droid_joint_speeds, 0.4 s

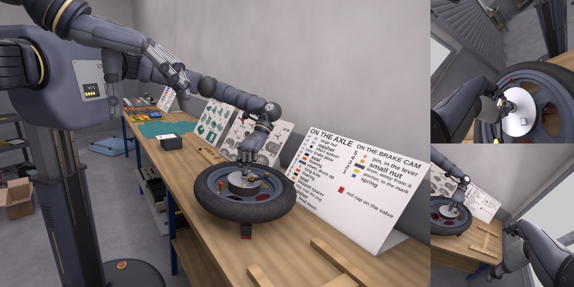R joints 86 79 -62 126 91 -59 15, 470 -241 459, 21 14 -97, 79 55 26, 96, tips 15 -11 124, 21 103 125, 4 105 126, -13 105 122, -28 103 103. L joints 71 34 -82 58 119 -83 -100, 561 189 163, -2 -5 -100, 46 89 -5, 4, tips 16 -34 124, 19 -60 125, 7 -45 63, -10 -43 56, -22 -42 50. Torso joints 808. Base. Camera 694 -568 523, -29 89 -34, 95 32 2

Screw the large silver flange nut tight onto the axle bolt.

[0.00, -0.01, 0.00, 0.00, -0.01, 0.00, 0.01, 0.00, 0.000, 0.000, 0.000, 0.000, 0.000, 0.000, 0.000, 0.000, 0.000, 0.000, 0.000, 0.000, 0.000, 0.000, 0.000, 0.16, -0.42, -0.27, -0.58, -0.04, -0.58, -0.95, 0.95, -0.007, 0.051, 0.018, -0.003, -0.050, 0.020, 0.000, 0.000, 0.000, 0.000, 0.000, 0.000, 0.000, 0.000, 0.000, 0.001, 0.000, 0.000, 0.000]
